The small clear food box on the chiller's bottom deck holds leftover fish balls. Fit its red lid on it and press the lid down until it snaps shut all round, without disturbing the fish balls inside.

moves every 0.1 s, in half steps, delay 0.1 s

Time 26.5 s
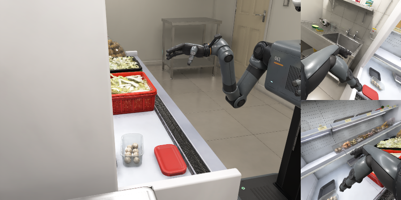C523 R530570535435539434424474559096t517487622i529606624m506607625r482607621e617637575 L591550394428553545554502584096t517513622i529394624m506393625r482393621e683603396

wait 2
Rr501490501
Rr504458495
Rr505437468
Rr503450449
Rr501479455
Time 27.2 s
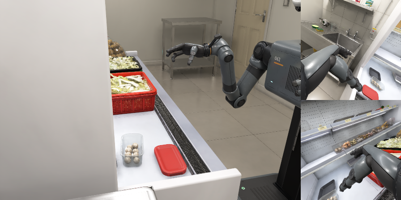C523 R530570535435539434424474559096t517487622i529606624m506607625r486561613e617637575 L592550394428553545554502584096t517513622i529394624m506393625r482393621e683603396

hold
Rr500500493
Rr500500498
R500504500r500500499 L500504500
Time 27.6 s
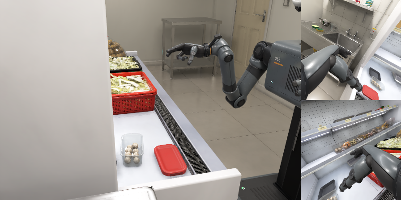C523 R530570535435539434424474559096t517487622i529606624m506607625r487540568e617637575 L592550394428553545554502584096t517513622i529394624m506393625r482393621e683603396

R500516500e500516500 L500516500e500516500
R500532500e498534500 L500532500e500532500
R500544500e502544500 L500544500e500544500
R500552500e512546501 L500552500e504550506
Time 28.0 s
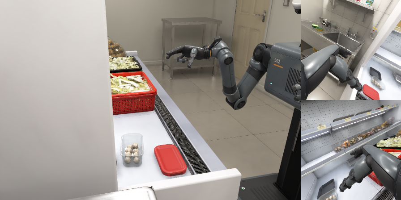C523 R530574535435539434424474559096t517487622i529606624m506607625r487540567e617641575 L592554394428553545554502584096t517513622i529394624m506393625r482393621e683607396

R500548500e508544501 L500548500e502546504
R500542500e502542500 L500540500e500542500
R500538500e496540500 L500536502e498538498
R500540500e498540500 L500540502e500540500
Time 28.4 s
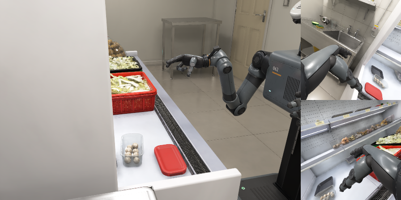C523 R530584535435539434424474559096t517487622i529606624m506607625r487540567e619651575 L592565394428553545554502584096t517513622i529394624m506393625r482393621e684618396

R500538502e498540500 L500538500e500540500
R500536500e496538500 L500536500e498538498
R500528500e486534499 L500528500e496530494
R500514500e488520499 L500514500e498516494
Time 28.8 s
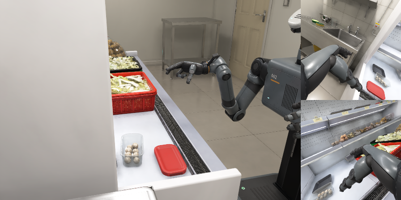C523 R530593535435539434424474559096t517487622i529606623m506607625r487540567e619660575 L591573394428553545554502584096t517513622i529394624m506393625r482393621e683626396

Re494506498
hold
hold
hold
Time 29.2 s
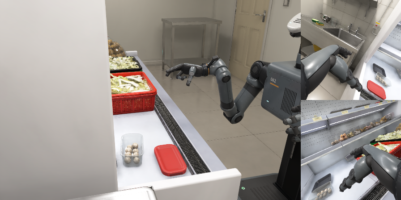C523 R530594535435539434424474559096t517487622i529606624m506607625r487540567e617662575 L592575394428553545554502584096t517513622i529394624m506393625r482393621e683628395

R499506490504498500500
R496510476508494499500
R491518453514490497500
R489526433520484497500
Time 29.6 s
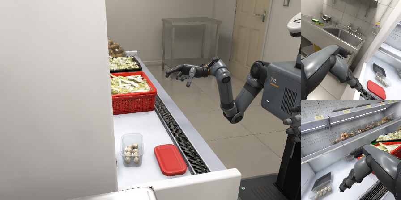C523 R530596533437541434423472557096t517487622i529606623m506607625r487540567e616662575 L591575394428553545554502584096t517513622i529394624m506393625r482393621e683628396

R486530419526480498500
R484534411530480496500e462480501
R484538407530478496500e458478497
R485540405530478496500e459478489
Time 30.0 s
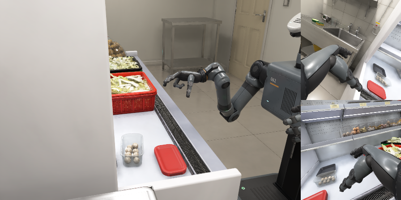C523 R527603515447555435415465540096t517487622i529606623m506607625r487540567e610659575 L591575394428553545554502584096t517513622i529394624m506393625r482393621e683628396

R485542405530478496500e457476481
R485542405530478496500e457474477
R485544405528478496500e458472473
R483546405528478496500
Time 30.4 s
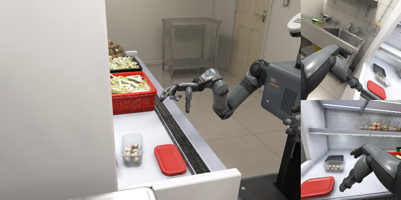C523 R524613494459571443409461516096t517487622i529606623m506607625r487540567e600653571 L591575394428553545554502584096t517513622i529394624m506393625r482393621e683628396

R483548405530478496500
R485548405528478496500
R488546413526480498500
R489540425522484498500
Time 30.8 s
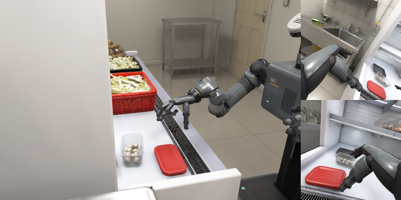C523 R520624474471584455407463492096t517487622i529606623m506607625r487540567e591646562 L591575394428553545554502584096t517513622i529394624m506393625r482393621e683628395

R492528447516488499500e480474473
R496518468508492499500e482476493
R497508486e488484501
R500502496500498500500
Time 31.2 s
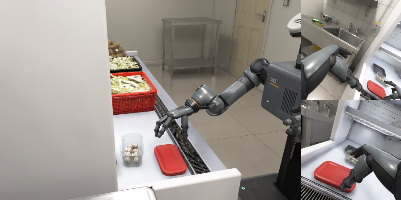C523 R518631462476590464408467479096t517487622i529606623m506607625r487540567e586640556 L591575394428553545554502584096t517513622i529394624m506393625r482393621e683628396

hold
hold
R498506500500500498500
R496514498502502494500
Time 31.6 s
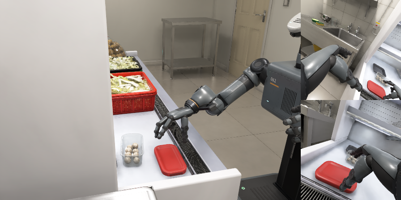C523 R518631461476590464408467478096t517487622i529606623m506607625r487540567e586639557 L591575394428553545554502584096t517513622i529394624m506393625r482393621e683628396

R494524494505502490500
R493534491507500488500
R492542493509500489500e490488497
R492546495507502488500e486482505
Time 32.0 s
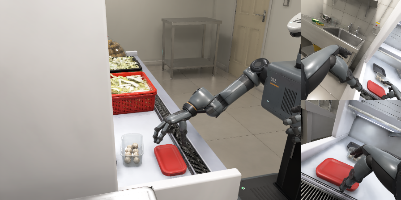C523 R517637460482593467406473477096t517487622i529606623m506607625r487540567e586638554 L591575394428553545554502584096t517513622i529394624m506393625r482393621e683628396

R494540498505502490500e492490505
R496530498502500494500
R494520500500500496500
R490512499500500494500
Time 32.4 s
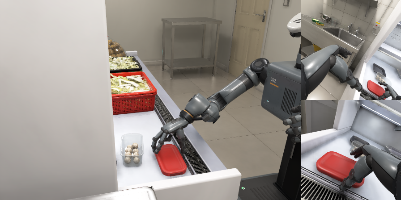C523 R516646459488595471404481477096t517487622i529606623m506607625r487540567e584636555 L591575394428553545554502584096t517513622i529394624m506393625r482393621e683628396

R488508497503500490500
R490508497503500484500
R496508498503500482500e489480487
R498508500505500484500t500503501i500498501m500497500e486478493
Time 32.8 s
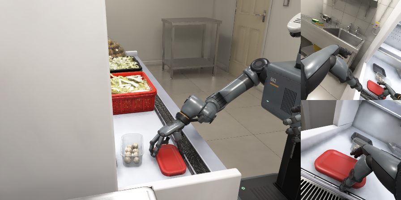C523 R514648459496596472403489477096t517487622i529606623m506607625r487540567e583634552 L591575394428553545554502584096t517513622i529394624m506393625r482393621e683628396

R498504502503500488500t500505501i500496501m500495500e490484495
R502504502503500492500t500505501m500495500
Rt500498500i500501500m500495500
Rt500510503i500494502m500497501r500500499
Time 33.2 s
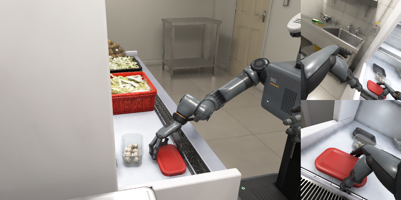C523 R515649459505597475403499477096t517490623i529604624m506603624r487540567e581631551 L591575394428553545554502584096t517513622i529394624m506393625r482393621e683628395

Rt500525504i499487503m500491501r500500497
Rt501539503i499481504m500485501
Rt502541502i499480504m500482500r500500497
Ri498479504m500481500r500500497
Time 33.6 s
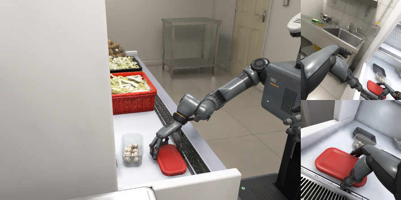C523 R515649459505597475403499477094t516493623i529604624m506603625r487540565e581631551 L592575394428553545554502584096t517513622i529394624m506393625r482393621e683628395

Rt502537501i498478504m500480500r500500497
Rr500500497
hold
R498496500500500500500r500500497
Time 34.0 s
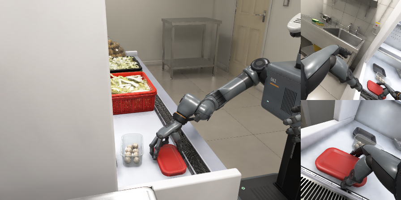C523 R515649459505597475403499477093t516494624i529604624m506603625r487540560e581631551 L592575394428553545554502584096t517513622i529394624m506393625r482393621e683628396

R498486502498502502500
R496472502496502506500
R496458504495504508500t503537501r500501499
R494442506493506510500
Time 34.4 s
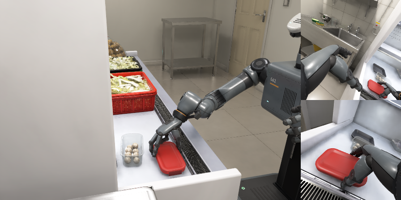C523 R514643459501596472402495479093t516494624i529604624m506603625r487540558e581630552 L591575394428553545554502584096t517513622i529394624m506393625r482393621e683628395

R489434507493506512500
R473432512491506513500r500501499
R457436519489508517500
R440458526489508517500
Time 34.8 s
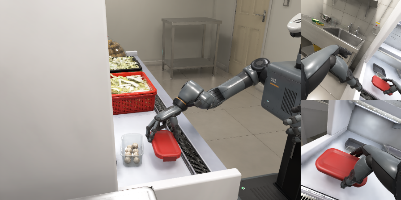C523 R509630461491594467403485484093t516494623i529604624m506603625r487542557e579628552 L592575394428553545554502584096t517513622i529394624m506393625r482393621e683628395

R428478529491508515500
R428490529491508513500
R434494528491506511500e493490514
R446496524493506510500t504537502i498478504r500501500e493490512
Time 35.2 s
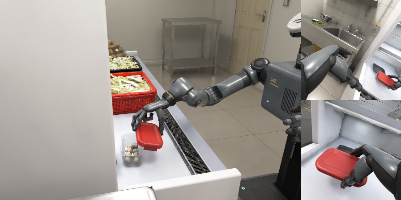C523 R494626467479590462404474491093t516494623i529604624m506603625r487542557e577626555 L591575394428553545554502584096t517513622i529394624m506393625r482393621e683628395

R459498519495504508500
R471500512496502506500
R481500509498502506500
R492500503
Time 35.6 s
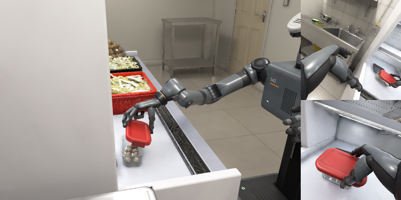C523 R485625471473587459405468494094t517493624i529604624m506603625r486543557e576624556 L591575394428553545554502584096t517513622i529394624m506393625r482393621e683628396

hold
hold
R500500500
hold
R496512500496500496500
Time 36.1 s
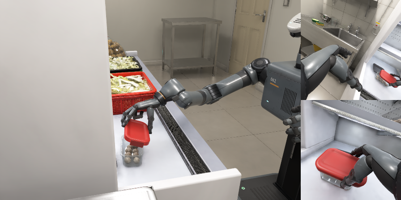C523 R484625471472587459406467494094t517493624i529604624m506603625r486543557e576624556 L591575394428553545554502584096t517513622i529394624m506393625r482393621e683628395

R490522497493500491500
R490528497495500490500
R492528499499500490500
R494526500501500492500
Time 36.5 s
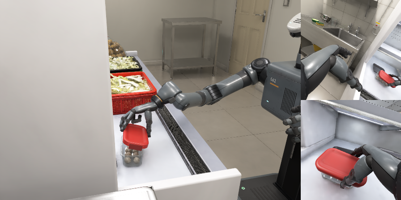C523 R483630470478587456404473495094t517493624i529604624m506603625r486543557e577624555 L591575394428553545554502584096t517513622i529394624m506393625r482393621e683628395

R494522498500500494500
R494516498500500494500
R494508496
R493502491
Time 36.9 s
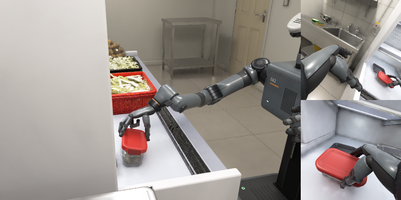C523 R481635470482588457403478495094t517493624i529604624m506603625r486543557e577623553 L591575394428553545554502584096t517513622i529394624m506393625r482393621e683628395

R491502489
R491500489500500500500
R491500491502500496500
R492504493505500490500
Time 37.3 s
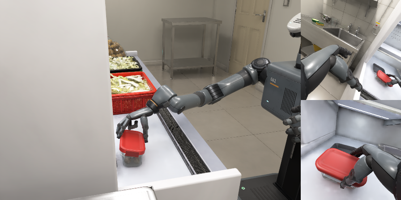C523 R479635468483589457402479495094t517493624i529604624m506603625r486543557e576621550 L591575394428553545554502584096t517513622i529394624m506393625r482393621e683628395

R492506495507500484500
R492506495509500481500
R494506496509500483500
R496506498507500486500
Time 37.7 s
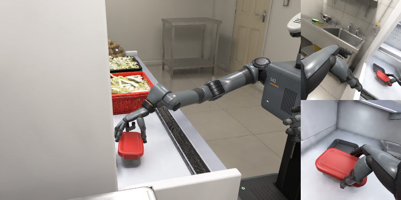C523 R478637467494592462401491494094t517493624i529604624m506603625r486543557e575613543 L591575394428553545554502584096t517513622i529394624m506393625r482393621e683628395

R498506500505502490500
R498506500504502494500
R498506500502500498500
hold
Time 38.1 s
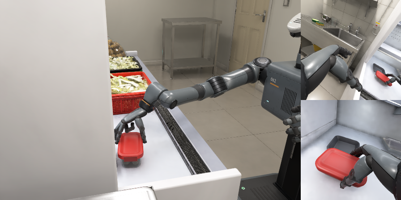C523 R478638466500594465400498494094t517493624i529604624m506603625r486543557e576606537 L592575394428553545554502584096t517513622i529394624m506393625r482393621e683628395

hold
R500508500t502537502
R500514500
R500520500
R500526500
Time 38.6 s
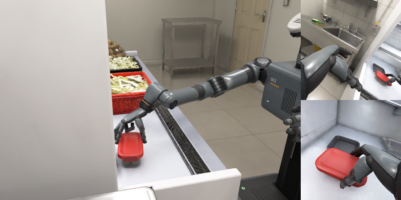C523 R478638466500594465400498494094t517493624i529604624m506603625r486543557e576606537 L592575394428553545554502584096t517513622i529394624m506393625r482393621e683628396

R500534500
R500540500
R500544500t500539501i498479504m500482500
R500548500
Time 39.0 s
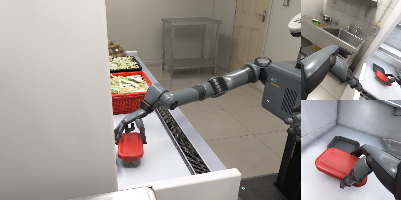C523 R478639466499593464400496494094t518493624i529604624m506603624r486543557e576607537 L592575395428553545554502584096t517513622i529394624m506393625r482393621e683628396

hold
hold
hold
R498536502
R498528502
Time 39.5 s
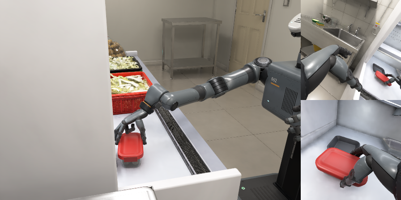C523 R478639466498593464400496494093t518494624i529605624m506604624r486543557e576608537 L593575395428553545554502584096t517513622i529394624m506393625r482393621e683628396

R498520500
R498510500
R498506500
R498500500
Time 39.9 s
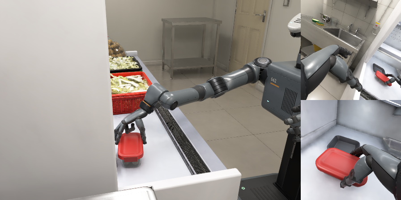C523 R478639466499594465400497494093t517494624i529605624m506604624r486543557e576607537 L592575394428553545554502584096t517513622i529394624m506393625r482393621e683628396

R500498502
R500498500 L500500500
R500498500t504538501m500480501
hold
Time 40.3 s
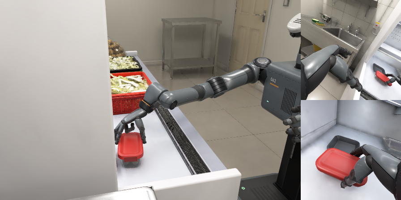C523 R478638466500594465400498494093t516495624i529605624m506604624r486543557e576607537 L592575394428553545554502584096t517513622i529394624m506393625r482393621e683628395

hold
R500496500
R500494500
R500494500
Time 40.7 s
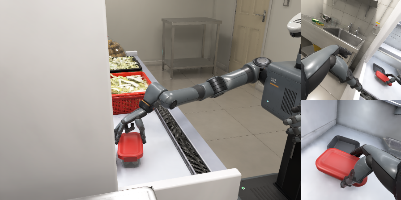C523 R478638466500594465400498494093t517495624i529605624m506604624r486543557e576606537 L592575394428553545554502584096t517513622i529394624m506393625r482393621e683628395

R502494500
hold
R500498502
hold
